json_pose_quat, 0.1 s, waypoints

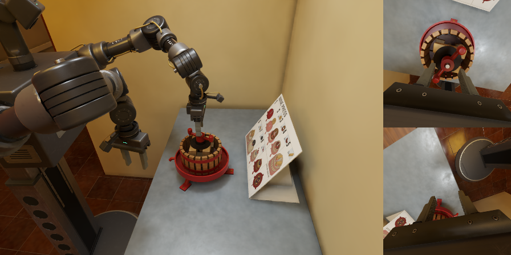R 378 -129 259, 0 0 -100, -95 30 0, 54. L 585 91 239, 0 0 -100, -12 -99 0, 56. Base. Camera 619 -685 783, -7 82 -57, 100 4 -7
{"right": {"position": [0.378, -0.129, 0.259], "rotation": [0.000, 0.591, -0.807, 0.002], "gripper": 0.054}, "left": {"position": [0.585, 0.091, 0.239], "rotation": [0.000, 0.998, -0.058, 0.000], "gripper": 0.056}, "base": [0.000, 0.000, 0.000]}

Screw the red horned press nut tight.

{"right": {"rotation": [-0.001, 0.591, -0.806, 0.000]}, "left": {"position": [0.585, 0.091, 0.220]}}
